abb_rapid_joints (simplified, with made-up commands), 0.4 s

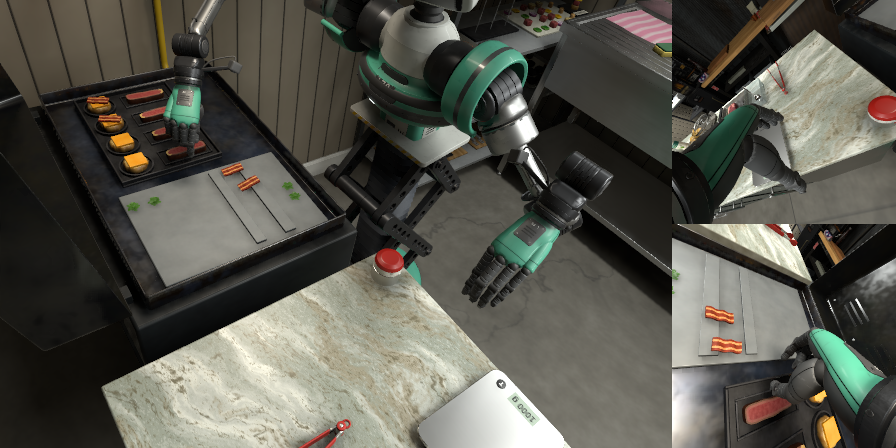R joints 110 64 -117 105 103 -40 -16, 508 -206 72, 1 0 -100, 66 75 1, 23, tips 15 21 124, 15 73 126, 6 44 74, -10 40 66, -21 39 60. L joints -7 49 59 122 68 -106 -5, 322 495 194, 0 0 -100, -100 0 0, 96, tips 15 12 123, 21 -106 124, 4 -106 125, -13 -107 122, -28 -104 102. Torso joints 300. Base. Camera 943 668 848, -52 -46 -72, -76 64 14
T_ROB_R: MoveAbsJ [110.3,63.8,-116.7,104.5,103.4,-40.1,-15.6], v10, fine, tool0;
T_ROB_R: g_MoveTo 22.8;
T_ROB_R: Set_thumb [15.0,20.5,124.3];
T_ROB_R: Set_index [15.4,73.1,125.5];
T_ROB_R: Set_middle [6.2,43.5,74.3];
T_ROB_R: Set_ring [-9.9,40.2,66.1];
T_ROB_R: Set_little [-20.8,39.2,59.8];
T_ROB_L: MoveAbsJ [-6.9,48.5,58.5,122.2,68.4,-105.7,-4.7], v10, fine, tool0;
T_ROB_L: g_MoveTo 96.0;
T_ROB_L: Set_thumb [15.0,12.0,123.1];
T_ROB_L: Set_index [21.1,-105.6,124.2];
T_ROB_L: Set_middle [3.9,-106.2,125.3];
T_ROB_L: Set_ring [-12.6,-106.9,121.5];
T_ROB_L: Set_little [-28.2,-104.4,102.2];
Set_torso [299.7];
Set_base [0.0,0.0,0.0];

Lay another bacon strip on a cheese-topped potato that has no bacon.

T_ROB_R: MoveAbsJ [105.1,59.2,-110.9,103.6,113.4,-44.2,-34.4], v150, fine, tool0;
T_ROB_R: g_MoveTo 23.3;
T_ROB_R: Set_thumb [15.0,19.8,124.3];
T_ROB_R: Set_middle [6.1,44.3,74.5];
T_ROB_R: Set_ring [-9.9,40.3,65.4];
T_ROB_R: Set_little [-20.5,39.2,59.9];
